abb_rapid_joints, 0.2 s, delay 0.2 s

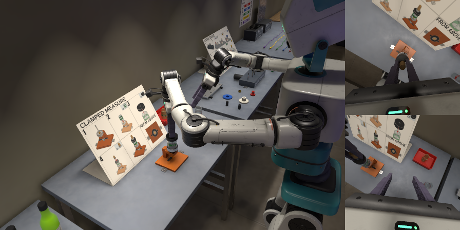R joints 76 31 -64 108 -120 94 50, 539 -91 213, 45 14 -88, 30 -96 0, 74. L joints 86 23 -77 75 -97 100 88, 547 131 167, 0 0 -100, 61 -79 0, 24. Torso joints 390. Base. Camera 63 990 871, 41 -74 -53, -88 -47 -3
T_ROB_R: MoveAbsJ [75.6,31.5,-63.9,107.9,-119.6,93.7,50.1], vmax, fine, tool0;
T_ROB_R: g_MoveTo 73.8;
T_ROB_L: MoveAbsJ [85.6,23.5,-76.8,74.8,-97.0,99.6,87.9], vmax, fine, tool0;
T_ROB_L: g_MoveTo 24.4;
Set_torso [390.1];
Set_base [0.0,0.0,0.0];

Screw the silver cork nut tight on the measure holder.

T_ROB_L: MoveAbsJ [86.3,23.7,-78.3,74.7,-95.8,98.7,38.6], vmax, fine, tool0;
T_ROB_L: g_MoveTo 0.2;
